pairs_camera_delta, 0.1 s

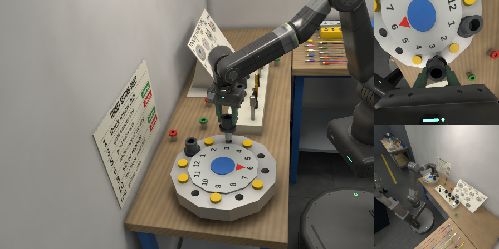R 137 -17 1205, 13 79 60, -89 -18 43, 41. Base. Camera 895, -13 -79 -60

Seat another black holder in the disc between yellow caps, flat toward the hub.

position x=+0 y=-2 z=-1 grip=-15 | base forward=+0 left=+0 turn_left=+0.0
